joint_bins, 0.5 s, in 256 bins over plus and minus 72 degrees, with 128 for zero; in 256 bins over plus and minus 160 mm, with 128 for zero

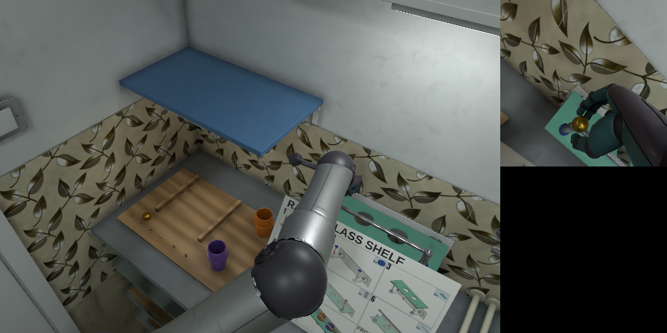R joints 37 51 53 72 -47 38 10, 717 -49 1075, 0 -1 -100, 99 14 0, 29, tips 15 25 124, 24 69 125, 6 69 125, -10 40 66, -21 39 59. Torso joints 742. Base. Camera 24 -288 1834, 59 44 -68, 60 -80 0

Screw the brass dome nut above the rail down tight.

124 156 158 90 139 177 37 78 128 128 128 128 128 128 128 128 128 128 128 128 128 128 128 129 128 128 128
